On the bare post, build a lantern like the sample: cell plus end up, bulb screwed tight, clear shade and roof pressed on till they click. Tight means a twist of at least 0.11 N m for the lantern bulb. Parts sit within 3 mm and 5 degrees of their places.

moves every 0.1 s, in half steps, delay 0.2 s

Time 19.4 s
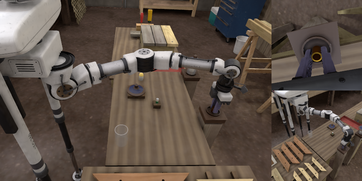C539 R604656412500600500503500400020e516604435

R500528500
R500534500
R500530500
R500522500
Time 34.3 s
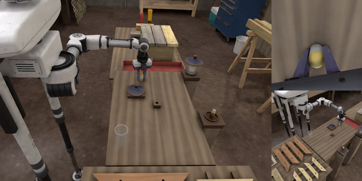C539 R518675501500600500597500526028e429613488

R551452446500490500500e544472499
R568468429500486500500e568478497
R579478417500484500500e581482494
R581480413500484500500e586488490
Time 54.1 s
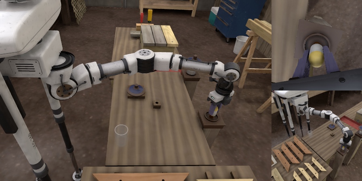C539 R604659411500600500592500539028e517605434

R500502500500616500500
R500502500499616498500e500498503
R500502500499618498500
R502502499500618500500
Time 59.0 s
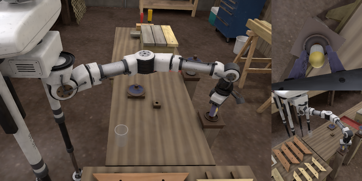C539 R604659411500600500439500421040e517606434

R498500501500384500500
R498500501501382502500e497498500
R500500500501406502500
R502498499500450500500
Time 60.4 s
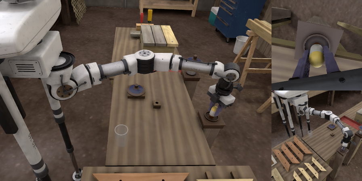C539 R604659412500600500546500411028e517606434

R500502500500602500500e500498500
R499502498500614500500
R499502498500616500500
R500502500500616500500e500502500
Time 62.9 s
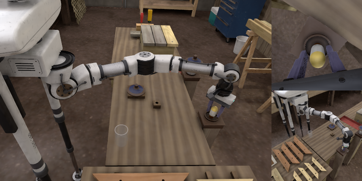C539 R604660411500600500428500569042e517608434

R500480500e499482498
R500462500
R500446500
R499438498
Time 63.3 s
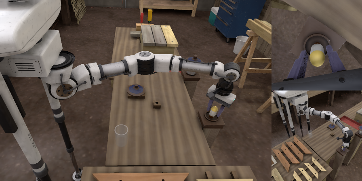C539 R604658411500600500428500569042e517606434

R500440500
R500454500
R500470500
R500488500
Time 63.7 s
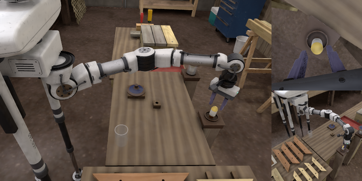C539 R604647412500600500428500569042e517601432

hold
hold
R500500500
hold
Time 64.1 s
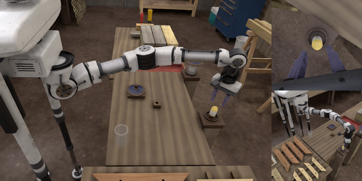C539 R604643411500600500428500569042e517599431

B500503500
B500511500
B499521500
B499529500
B499532500
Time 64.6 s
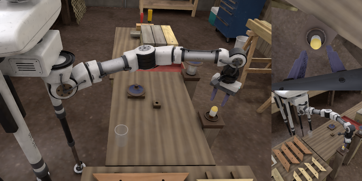C539 R604643413500600500428500569042e517599432

B499530500
B499523500
B500513500
hold
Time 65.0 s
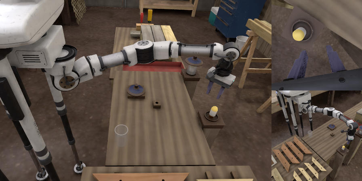C539 R603643426500600500428500569042e516599444

hold
hold
hold
hold
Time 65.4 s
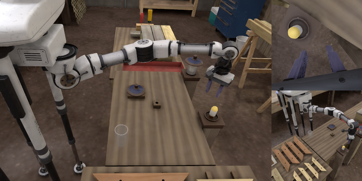C539 R603643428500600500428500569042e516599448

hold
R488500495500500500540
R474502488500500500540
R449504477500500500540
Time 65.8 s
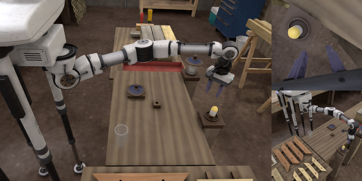C539 R602643428500600500428500569042e516599448

R428504467500500500540
R407504458500500500540e458500575
R396506454500500500532
R392508453
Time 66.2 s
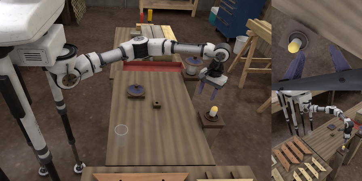C539 R591644423500600500428500569060e511600457

R392508453e465508551
R393508451e470500539
R392506450e472500535
R392508450e476504528
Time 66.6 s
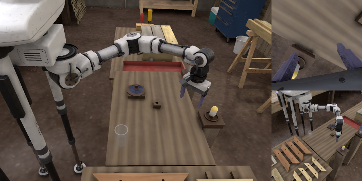C539 R570645413501600500428500569085e503601470

R393508451e481500521
R392508453
R392506450
R392508450e495502507
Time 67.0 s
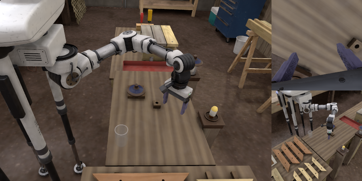C539 R549647403500600500428500569085e498601476

R392508450e500496500
R393508451e503488495
R392508450
R392508450
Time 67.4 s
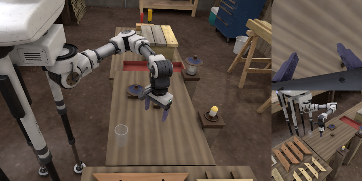C539 R527648393500600500428500569085e497600477

R393506451
R400506453e526482465
R411506457
R434506469
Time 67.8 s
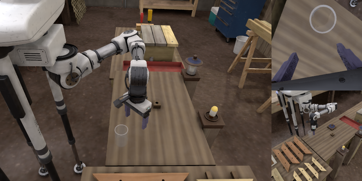C539 R506650383500600500428500569085e500599474

R459504480
R481500490
hold
hold
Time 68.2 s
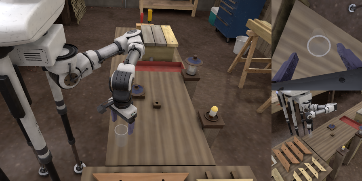C539 R494651378500600500428500569085e504596467

hold
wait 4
R500500497
hold
hold
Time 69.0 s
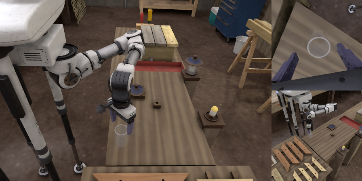C539 R494651377499600500428499569085e505596467

hold
R498508504
R498518507
R498534510499500498500
R499544508
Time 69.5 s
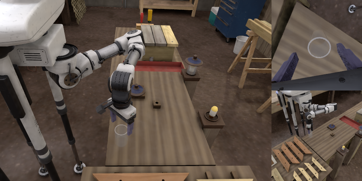C539 R494651377500600500428499569085e505596467

R500550506e498518504
R500550500
R502540499
R500528500500500500460
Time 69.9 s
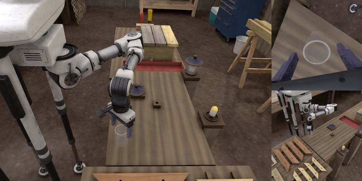C539 R493659379500600500428500569085e504600469

R501514502500500500460
R500508500500500500460
hold
hold
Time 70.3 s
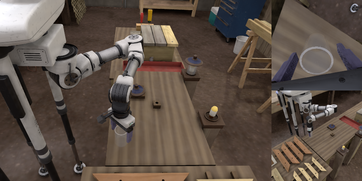C539 R493666379500600500428500569085e505603468

R500500500500500500460
R500500500500500500460
R500498500500500500490
R500498500500500500490
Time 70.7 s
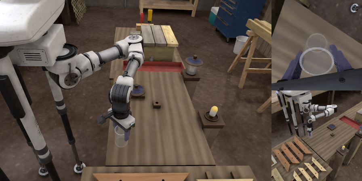C539 R493666379500600500428500569057e505603468

R500500500500500500490
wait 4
R500488500
R503474500500498500500
R518454506500496500500
R537444513500492500500
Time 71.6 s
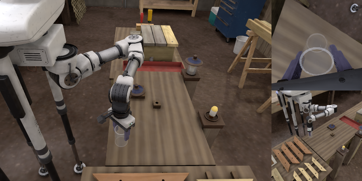C539 R493665379500600500428500569057e505603468

R566450520500486500500e477476525
R590464526500480500500
R604472530500478500500
R607474530502478499500
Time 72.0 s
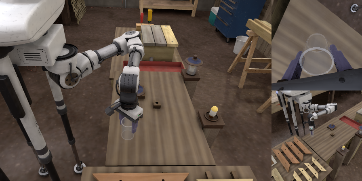C539 R503655382500600500423500564057e502599471

R607474530502478499500e494490505
R607472530502478499500e497484500
R607472533502476499500e500486497
R608474532500476500500e507488489
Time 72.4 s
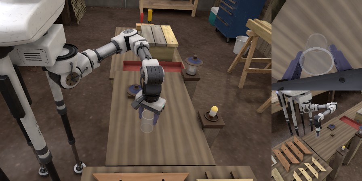C539 R524650388500600500414500551057e499598474

R608474532499478498500
R607474530500478497500
R607474530502478499500e519490473
R608474529502476499500e524484464
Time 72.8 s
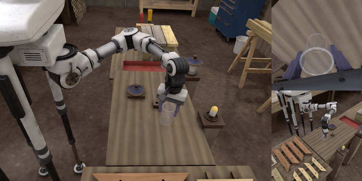C539 R545644395500600499407500537057e500596472

R608474529502478499500e525486461
R607474530500478497500e528488456
R607474530499478498500e531492450
R607474530499476498500e535492442
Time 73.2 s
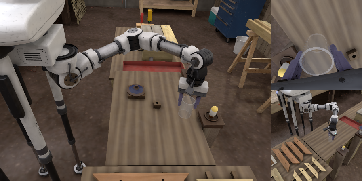C539 R567639401500600500402499522057e505594466

R608478529502476499500e536490428
R607482527502478499500
R596494524502480499500
R579508522502484499500
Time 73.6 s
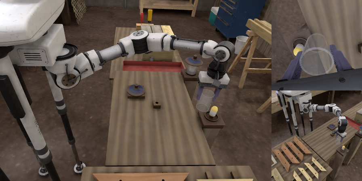C539 R588634408499600500400499505057e511592455

R554526514502490499500
R531536505500494497500
R514544501
R504546499
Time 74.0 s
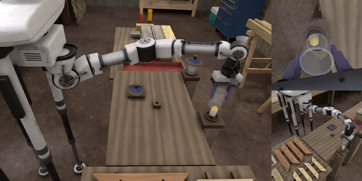C539 R602636412499600499400499496057e518594439

R502548499e502520512
R499546498e502516512
R499540498
R498532501
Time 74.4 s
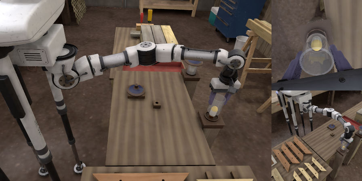C539 R604645412500600500400500495057e518598440

R500516500
R500506500
hold
hold
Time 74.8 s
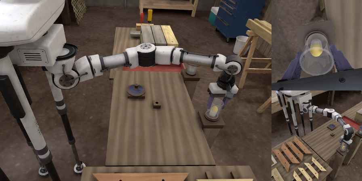C539 R603651412501600500400501495057e518601441

R502502499
R503506497501500502500
R503512497
R502516499
R500520500
R500524500
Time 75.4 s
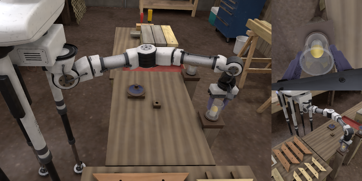C539 R604652411500600500400500495057e519602440

R500532500
R501536502
R500538500
R502536499
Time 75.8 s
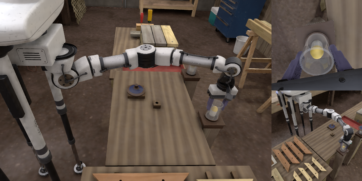C539 R604653411501600499400501495057e519603441

R500528497
R502518496
R500508497
R500500497
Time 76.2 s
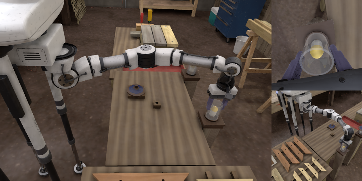C539 R604653412501600499400501495057e519603441

hold
R500500497
hold
R502500499
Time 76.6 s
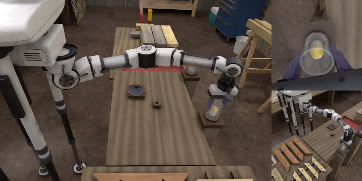C539 R604653412500600500400500495057e519603440

hold
R502496499
R502490499
R500488500
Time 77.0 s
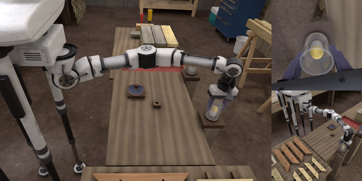C539 R604653411499600500400500495057e519603440

hold
hold
hold
R501502502
